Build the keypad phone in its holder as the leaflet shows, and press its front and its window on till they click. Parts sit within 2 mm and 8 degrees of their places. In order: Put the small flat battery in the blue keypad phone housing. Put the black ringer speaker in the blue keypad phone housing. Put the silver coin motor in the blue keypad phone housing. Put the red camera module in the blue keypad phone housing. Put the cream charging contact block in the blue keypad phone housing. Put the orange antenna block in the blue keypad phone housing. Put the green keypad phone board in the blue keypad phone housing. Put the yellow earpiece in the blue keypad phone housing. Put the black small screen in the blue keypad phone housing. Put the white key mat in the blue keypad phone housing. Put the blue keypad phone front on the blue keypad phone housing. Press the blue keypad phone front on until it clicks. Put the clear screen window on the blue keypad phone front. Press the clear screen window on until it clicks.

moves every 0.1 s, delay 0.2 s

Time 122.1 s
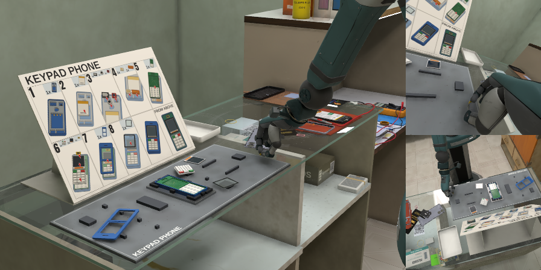C521 R535633566473596496466495594000t518535606i519553608m507544569e592513503

R461496478501488498500
R456499474501486498500
R454500473501486498500
R454500471501486498500t500503499
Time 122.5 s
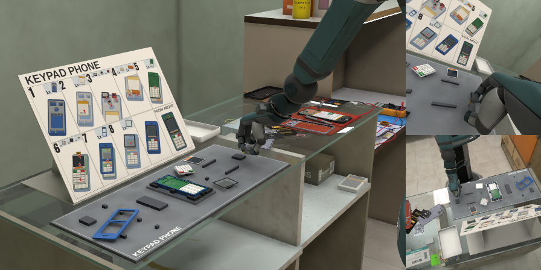C521 R522630558477597493452495588000t518535606i519553608m507544568e590512500

R453500471502486498500
R454500471502486498500i501497498m500500499
R453500471502487499500t500504498i501496497m500500498
R454500471501488499500
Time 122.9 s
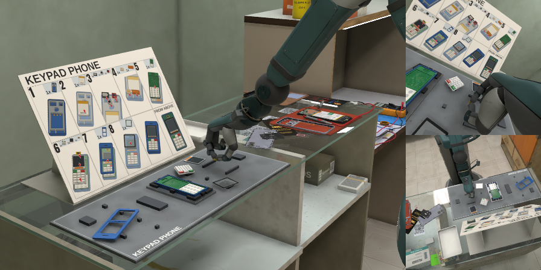C521 R504630547482598492435495576000t518535606i519553608m507544568e582514498

R455501472501488499500m500501498
R459503474502489499500
R464504477502491499500
R474504483501494499500
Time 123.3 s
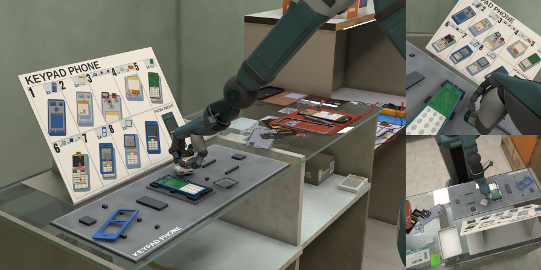C521 R485631536486599491423495563000t518535606i519553608m507544566e573518495

R484503489501496500500t500503499i501497499
R493502494t499502499i500498499m500499501
Rm500499502
Rt500502499
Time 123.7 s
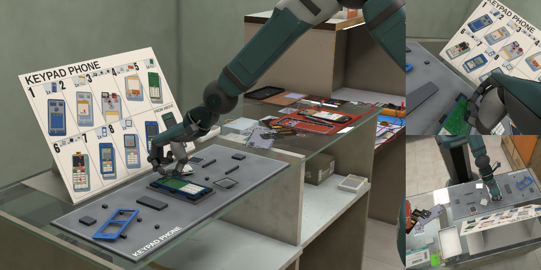C521 R476632530488599492417495556000t518535606i519553608m507545565e567523494

Rm500500502
hold
hold
hold
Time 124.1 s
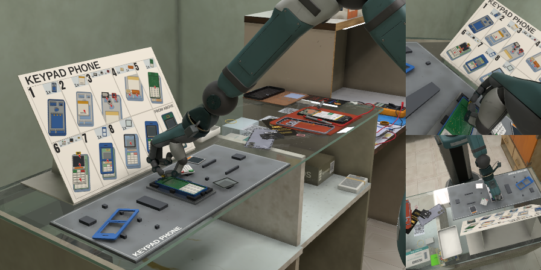C521 R475632529488599492417495556000t518535606i519553609m507544567e567523494

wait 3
R500501500
R500503500
R500505500
R500505500
R500504500
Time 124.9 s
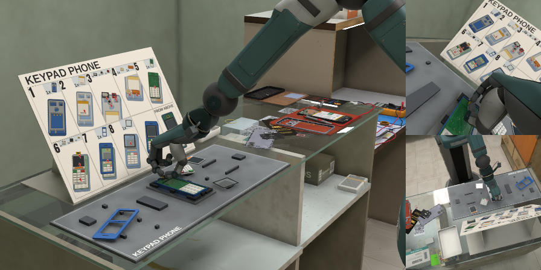C521 R475633529488599492417494556000t518535606i519553609m507544568e567523494

hold
R500501500
hold
hold
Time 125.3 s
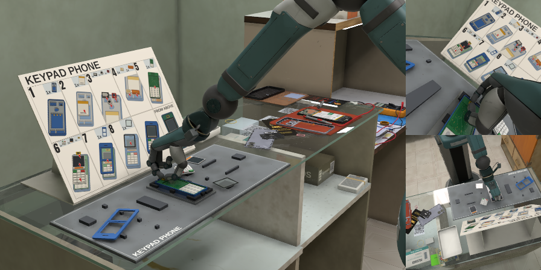C521 R475635529488599492417495556000t518535606i519553609m507544568e566524494

hold
Rt500501500i500499499
Rt500501500i500499500
Rt500498500i500502500
Rt500495500i499505500
Ri499506499
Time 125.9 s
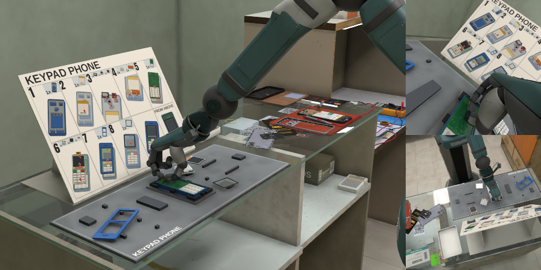C521 R475635529488599492417495556000t518535607i519553609m507544568e566524494

Rt500499500i499506500m500500502
Rt500502500m500499504
Ri500502500
Rm500499503
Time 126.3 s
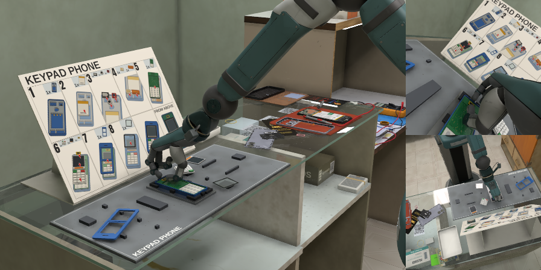C521 R475635529488599492417494556006t518531607i518560608m507544569e566524494

Rm499500502
R500498500
R500495500m500501502
R500492501499500499500
R501489502499501499500
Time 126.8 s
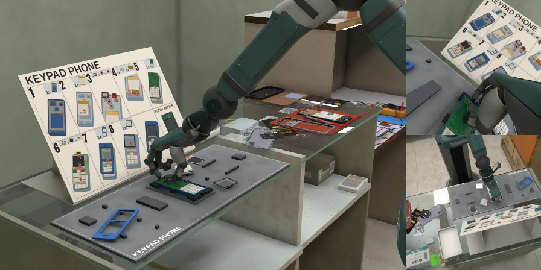C521 R475635529488599492417495556004t518533606i518561608m506543573e566524494

R503487503498502499500
R504488505497503498500
R504492505497503498500
R503497505498502499500
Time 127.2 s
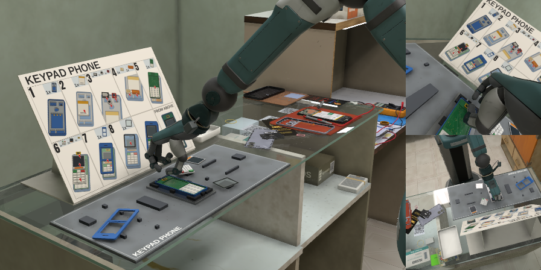C521 R476630530489599490418496558005t518533606i518561608m507544574e568522494

R502500503499501499500
hold
R500500500
hold
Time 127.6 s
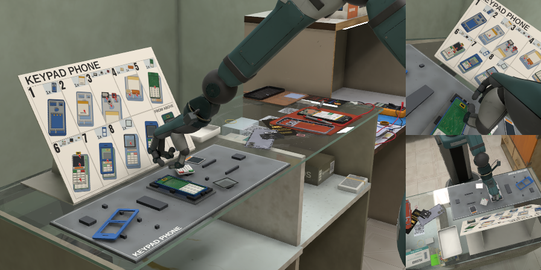C521 R477628532491599488420500560005t518533606i518561608m507544574e569521494

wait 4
R502499504t499488500i498512499
R505499510501500499500t498483501i498517499
R509499520503500499500t497486501
R512500529504500498500t498492500i499507500
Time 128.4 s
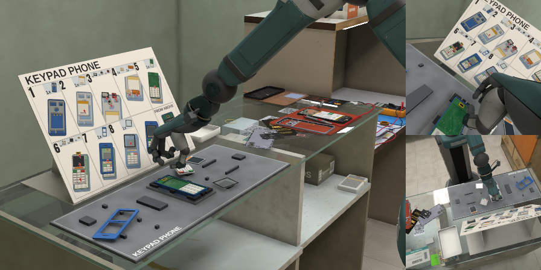C521 R478628533491599488420500560014t517527607i517567608m507544574e569521494

R515501536505500497500t500497500
R518502541506500497500
R519503543506499497500
R519505543506499496500
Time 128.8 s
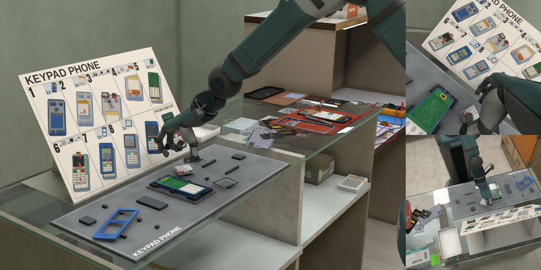C521 R483628545494600494420499560030t515516607i516578608m507544574e570521498

R518507540505499496500
R515508535504500497500
R511507525503500498500
R507505516
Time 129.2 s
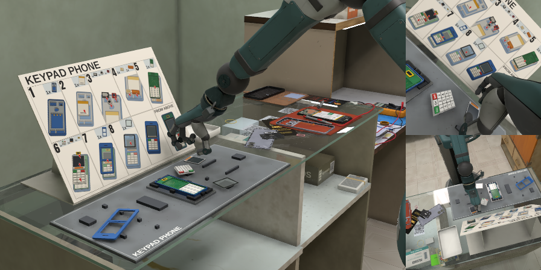C521 R491631562500600502419499559030t516516607i516578608m507544574e572524504

R504503507501500499500
R502501503
hold
hold
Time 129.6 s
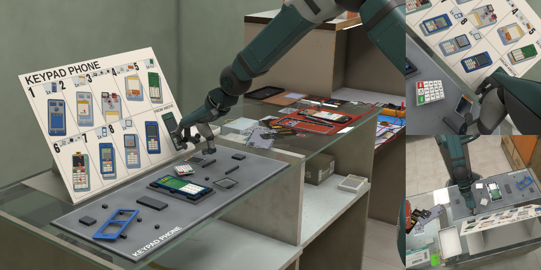C521 R493633568501600504419499559030t516516607i516578608m507544574e572526508

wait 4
R500501499
R499503499
R498506498
R498510499
R499512499
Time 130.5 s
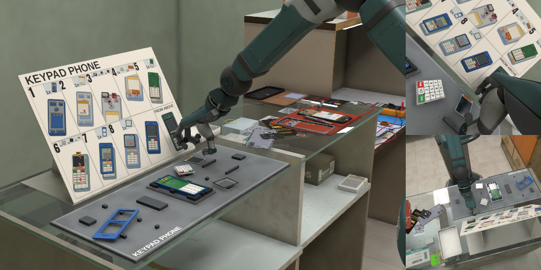C521 R493633568501600504419499559030t516516607i516578608m507544574e571526508

R499511499500500500500
R500508499
R500504500
hold
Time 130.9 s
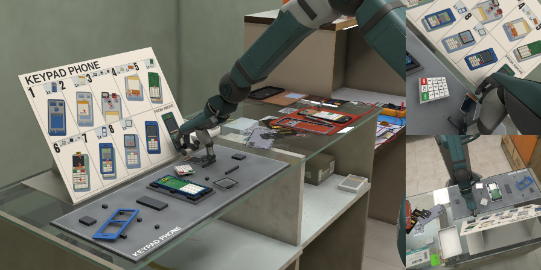C521 R492637567501600503419499559030t516516607i516578608m507544574e570528509

hold
R500503500t501504499i501495500
hold
Ri501495500
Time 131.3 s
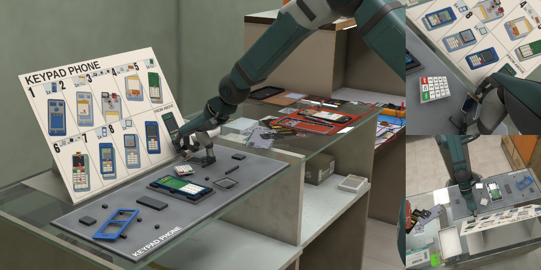C521 R492638567501600503419499559030t516516607i516578608m507544574e569528509

Rt501505500i501495500
Ri500495500
Rt500502500i499500500
Ri500498499m500500499
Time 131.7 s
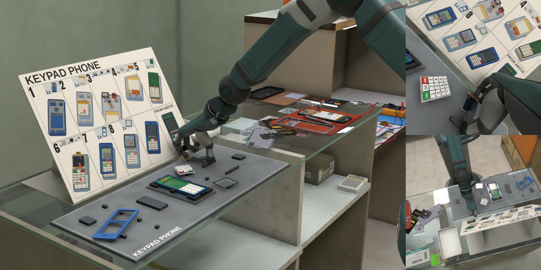C521 R492638567502600503419499559025t516518606i517572608m507544574e569528509

Rt500504499i500497499m500500497
hold
Ri500497499m500500497
Rt501504499i501497500m500500497
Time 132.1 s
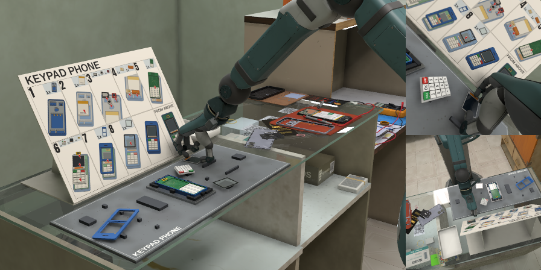C521 R492638567501600503419499559023t516519607i517571607m507544573e569528509

Rt501504499m500500497
Rt500504499i500497500m500500497
Rt501504500m500500497
Ri500498500m500500497
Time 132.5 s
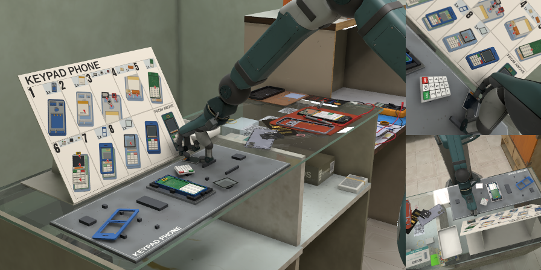C521 R492638567501600503419499559017t516523606i518566607m507544569e569528509

Rt501503500i500498500m500500497
Rt500503499i500498500m500501498
Rt500503500i500497500
Rt500503500
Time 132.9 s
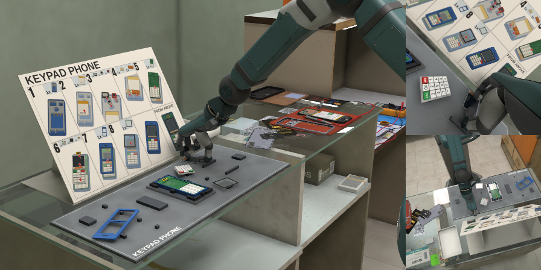C521 R492638567501600503419499559013t517526606i518564607m507544565e569528509

Ri500498500
Rt501503500i500498500
Ri500498500
Rt501502500i500498500
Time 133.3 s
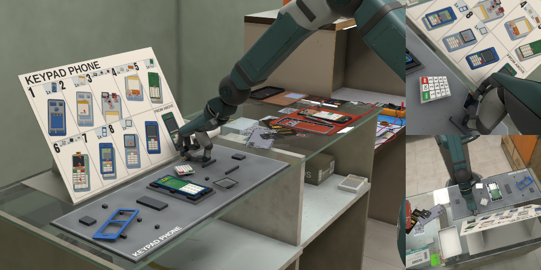C521 R492638567501600504419499559009t517529605i518561606m507545565e569529509

Rt500498502i500503501m500499502
Rt498492503i498512502m500499505
Rt498485502i497518502m500498508
Rt498486501i498516500m500499507
Rt499488501i499512500m500500505
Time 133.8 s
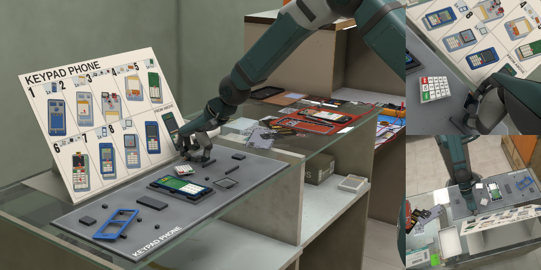C521 R492638567501600504419499559009t517530606i518563607m507544567e569528509

Rt499491500i499507500
Rt500492500i500501500
Ri500498500
R502501499
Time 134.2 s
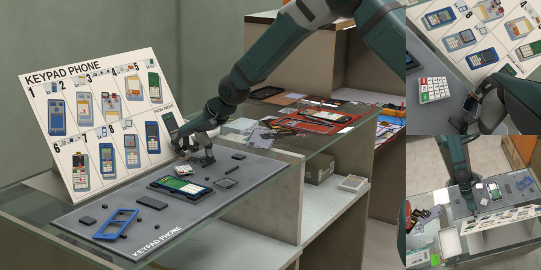C521 R492638567501600503419499559030t515517607i516580607m507543574e569529509

hold
R502498499
R501496499t501497498
R501492500
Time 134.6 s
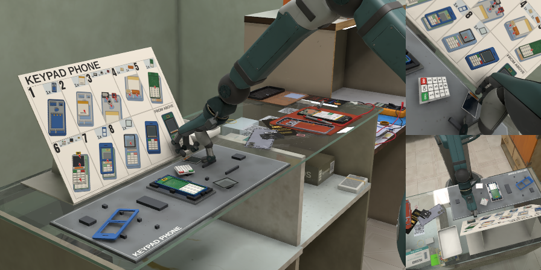C521 R492638567501600503419499559032t515514608i516579607m507543574e569528509

R501488501t501502499
R501488502t500503499
R502492502
R501495502
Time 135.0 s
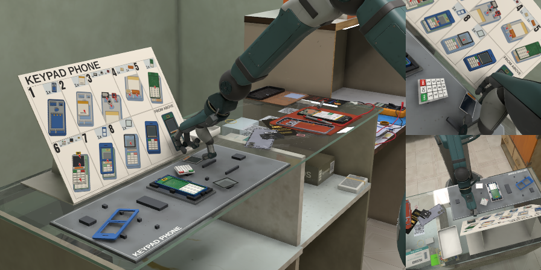C521 R493635567501600504419499559033t516513608i516578607m507543574e571527508

hold
hold
hold
hold
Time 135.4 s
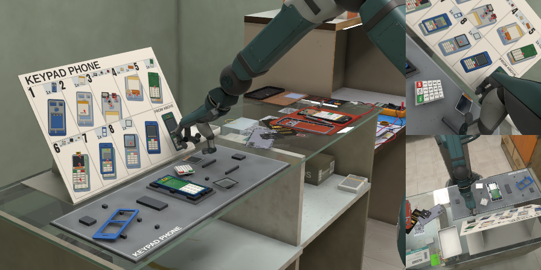C521 R493632568501600504419499559030t516516607i516578607m507543574e572526508

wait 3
R499501500
R497504499
R496507499500501501500
R496510500
R498512500
R499511500500500500500
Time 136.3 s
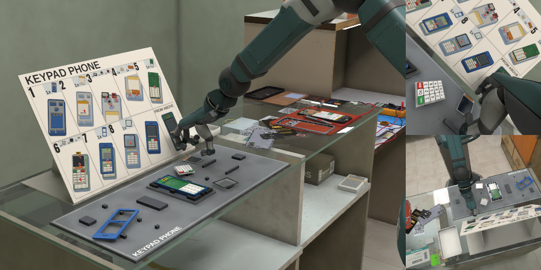C521 R492634568501600504420498559030t516516607i516578607m507543574e571527508

R500508500
R500505500
hold
hold
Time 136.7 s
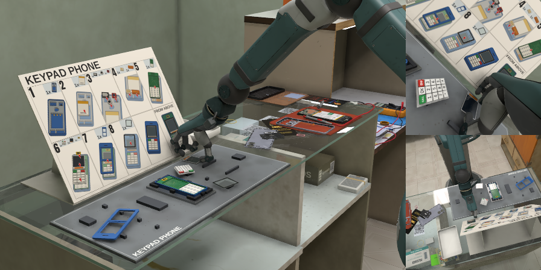C521 R491638568500600503420498560030t516516607i516578607m507543574e569529510

Rt501505499i501495500
hold
Ri501495500
Rt501505500i501495500
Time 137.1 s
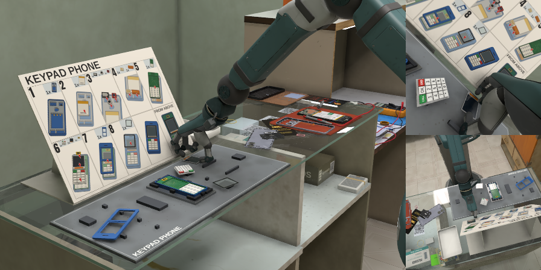C521 R491638568501600503420498560027t516517607i516576607m507543574e569529510

Ri500495500
Rt500501500i499500500
Rt500502499i500498499m500500499
Rt500504499i501497499m500500497
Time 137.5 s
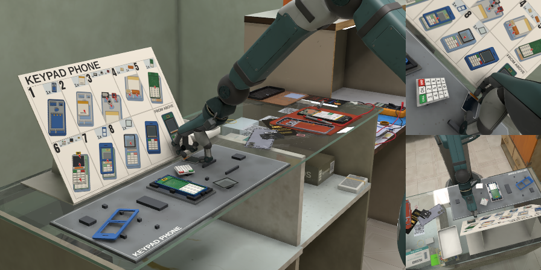C521 R491638568500600503420498560024t516518607i517572608m507543574e569529510

hold
Ri500496499m500500497
Rm500500497
Rm500500497
hold
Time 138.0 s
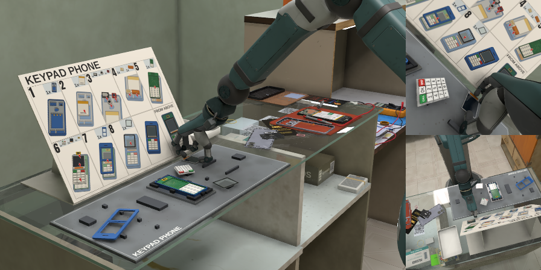C521 R491638568501600503420499560024t516519607i517573608m507543571e569529510

R500501500m500500497
R500498500
R502494499
R506490498500501500500m500501498
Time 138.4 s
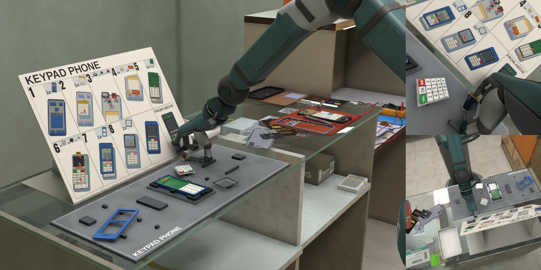C521 R491638568501600503420499560024t516519607i516573608m507543567e569529510

R515488497
R525490495500502500500
R534494492500503500500
R540497490500504500500
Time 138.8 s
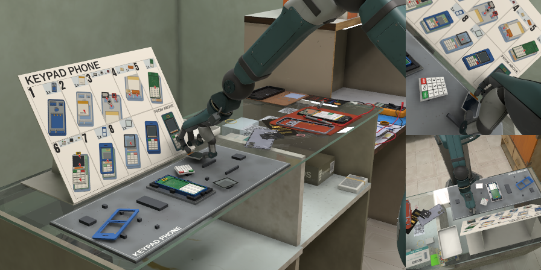C521 R496634567501600503420498561024t516519607i516573608m507544565e572526508

R543499490500504500500
R544500491500504500500
R545500491500505499500
R545499491499505499500
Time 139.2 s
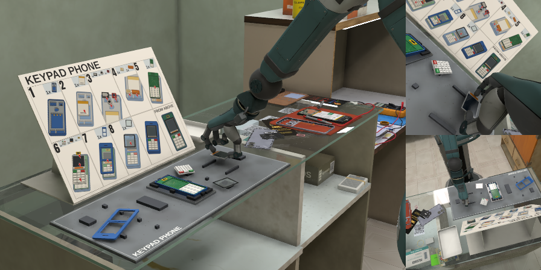C521 R512633563500600504424498565025t516519607i516573608m507544565e580518504

R540501491499505499500
R534504492500504499500
R525508495500503500500
R516510498500502500500
